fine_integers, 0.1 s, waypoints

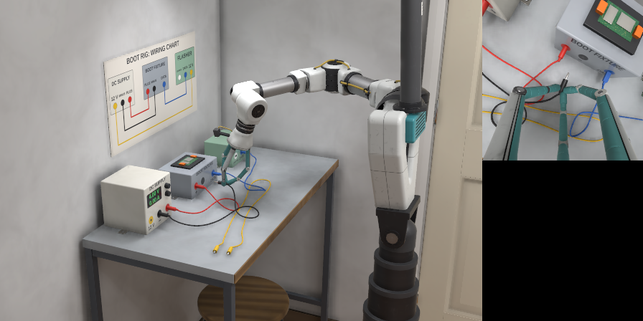R 610 -118 56, 32 3 -95, 0 -100 -3, 5, tips 0 -12 199, 4 6 197, -6 5 197. Base. Camera -355 1669 914, 42 -83 -36, -89 -45 -1
60969,-11755,5640,-30729,0,-5115,531,0,-1203,19874,366,612,19699,-588,543,19712,0,0,0

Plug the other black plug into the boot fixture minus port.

64433,-13213,4643,-30920,1003,-4507,0,0,128,19442,-546,-386,19196,426,-266,19208,23,-10,6
